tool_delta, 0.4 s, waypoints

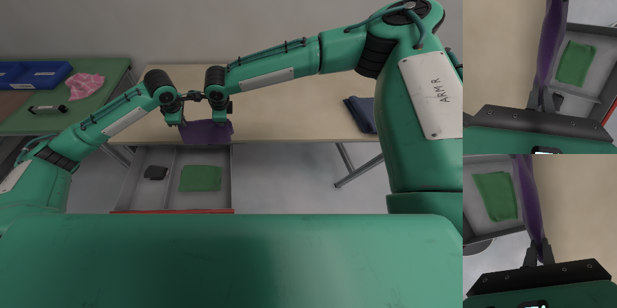R -41 463 454, -1 97 25, -2 -25 97, 11. L -197 467 449, 1 96 27, 2 27 -96, 7. Base. Head 0 57. Camera 1428, 0 84 54, 100 0 0

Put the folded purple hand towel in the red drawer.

R547468527500500500495 L453531528498499500497 B500500500 E500500
